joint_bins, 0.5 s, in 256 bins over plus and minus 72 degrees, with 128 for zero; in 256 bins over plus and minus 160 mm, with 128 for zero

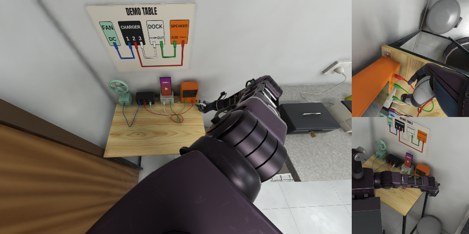R joints 15 73 -85 61 -138 -44 30, 350 -472 919, 91 41 1, -1 3 -100, 14, tips 13 20 105, 13 58 105, 5 36 61, -9 34 53, -18 33 48. Torso joints 856. Base. Head -42 60. Camera 99 -49 1560, 37 -33 -87, -67 -74 0

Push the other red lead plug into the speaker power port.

106 155 130 188 172 130 72 45 128 128 128 128 128 128 128 128 129 128 128 129 128 128 129 128 128 128 128 128 128
